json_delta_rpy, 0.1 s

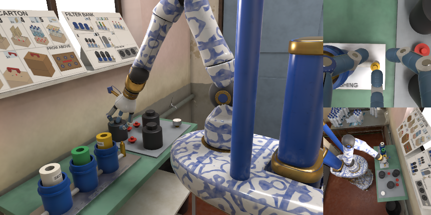R 491 121 163, 49 13 -86, -21 -94 -27, 29, tips 0 -22 147, 19 11 147, -21 12 147. Base. Camera -276 679 541, 64 -70 -32, -75 -66 -5

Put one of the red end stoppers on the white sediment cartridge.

{"arm": {"position": {"x": 7.5, "y": -16.3, "z": -6.8}, "rotation": {"roll": 0.6, "pitch": 0.9, "yaw": -3.3}, "grip": 0.14, "index": {"index_x": -1.4, "index_y": -0.6, "index_z": -0.1}}}
